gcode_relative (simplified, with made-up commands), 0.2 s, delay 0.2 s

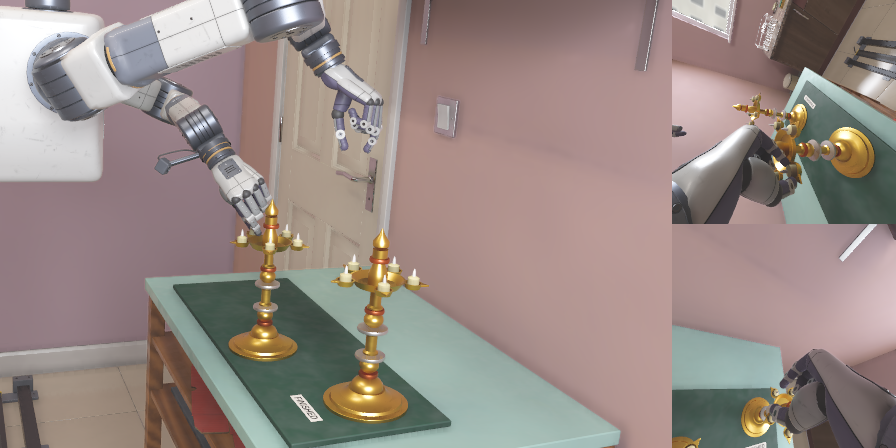R 540 -202 1234, 0 0 -100, 86 -50 0, 14, tips 15 26 125, 15 67 126, 6 43 74, -10 40 66, -22 39 59. L 423 -24 1041, 50 -1 -86, 0 100 -2, 7, tips 15 -30 125, 15 -63 126, 6 -43 74, -10 -40 66, -22 -39 59. Base. Camera -83 -1474 1440, 41 88 -24, 91 -40 8

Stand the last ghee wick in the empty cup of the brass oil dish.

T2 G91 G1 X0.0 Y0.0 Z0.0 A0.0 B0.0 C0.0 S0.0
T2 M100 (thumb) 0.9 -0.7 -1.7
T2 M100 (index) 0.2 -0.1 -2.4
T2 M100 (middle) 0.0 0.0 -2.1
T2 M100 (ring) 0.0 0.0 -1.7
T2 M100 (little) 0.6 -1.2 -1.4
